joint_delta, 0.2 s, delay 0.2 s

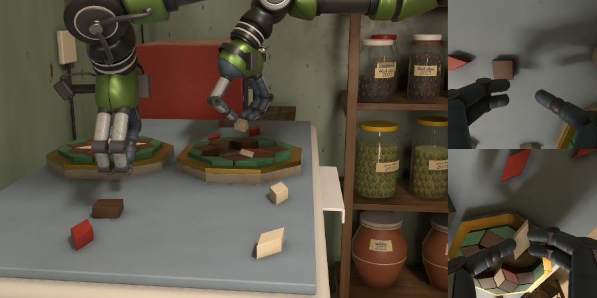R joints -13 -3 93 20 -56 147, 491 -98 73, 0 0 -100, -77 -64 0, 14, tips 0 -17 129, 12 15 131, -12 15 131. L joints 8 28 51 40 -84 79, 619 220 65, 0 0 -100, 5 -100 0, 33, tips 0 25 129, 12 -24 131, -12 -24 131. Torso joints 816. Base. Camera 373 928 273, 14 -96 -24, -99 -14 -2

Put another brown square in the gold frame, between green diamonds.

R417536443478534538486t500506497i500495498m500495498 L538533411514579501500t500501500i500501500m500501500 B500500500
